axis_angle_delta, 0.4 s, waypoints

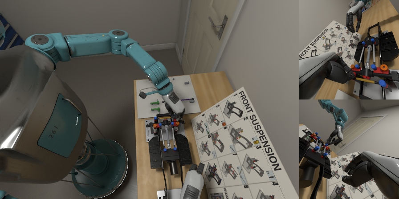R 630 -145 145, 35 45 -82, 29 79 55, 12, tips 15 33 124, 21 60 125, 4 60 125. L 570 87 119, 3 -4 -100, -78 63 -4, 0, tips 17 -43 124, 17 -49 124, 6 -43 72. Base. Camera 507 -228 732, -7 55 -83, 100 4 -6

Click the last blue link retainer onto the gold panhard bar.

right position: 0.1 0.1 0.0; gripper: 1.2; thumb: 0.0 0.0 -0.1; index: 0.0 0.0 0.0; middle: 0.0 0.0 0.0
left position: 0.3 0.3 -0.4; rotation: 0.43 -0.54 0.73 0.4; thumb: 0.2 -2.3 -1.1; index: 0.4 2.0 -1.1; middle: 0.0 0.0 -0.5
base: 0.0 0.0 0.0
